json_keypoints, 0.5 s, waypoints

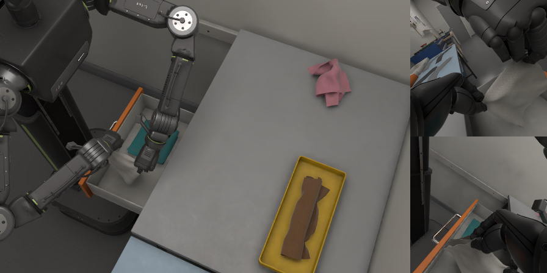R 257 -100 931, -21 0 -98, 0 100 0, 0, tips 11 30 105, 20 41 105, 6 43 105, -9 36 47, -18 35 43. L 372 -99 888, -21 1 -98, 0 100 1, 0, tips 12 -30 106, 19 -41 105, 6 -42 106, -8 -36 47, -18 -35 43. Base. Camera 806 -534 2172, -20 42 -88, 91 41 -1
{"right": {"points": [282.4, -99.8, 1048.6, 257.1, -109.8, 931.3, 257.1, -89.8, 931.3], "thumb": [11.1, 30.3, 105.0], "index": [19.8, 40.6, 105.1], "middle": [6.2, 42.5, 105.5], "ring": [-8.9, 36.0, 46.8], "little": [-18.3, 34.7, 42.6]}, "left": {"points": [397.7, -100.2, 1005.7, 372.0, -89.5, 888.6, 372.1, -109.5, 888.4], "thumb": [11.8, -30.2, 105.5], "index": [19.3, -41.5, 105.3], "middle": [5.5, -42.3, 106.1], "ring": [-8.5, -36.1, 47.2], "little": [-18.3, -34.9, 42.8]}, "base": [0.0, 0.0, 0.000]}

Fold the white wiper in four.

{"right": {"points": [294.6, -114.2, 1060.0, 259.2, -124.2, 945.3, 259.2, -104.2, 945.3], "thumb": [13.7, 44.3, 100.3], "index": [18.7, 36.1, 103.4], "middle": [4.7, 38.4, 102.8], "ring": [-9.1, 36.2, 46.5], "little": [-17.9, 34.7, 42.6]}, "left": {"points": [402.9, -114.4, 1001.3, 367.9, -104.5, 886.5, 367.9, -124.5, 886.5], "thumb": [14.1, -45.0, 100.7], "index": [18.1, -35.0, 103.0], "middle": [4.8, -35.1, 102.5], "ring": [-8.0, -34.9, 47.5], "little": [-17.8, -34.1, 43.2]}, "base": [0.2, -0.1, 0.000]}
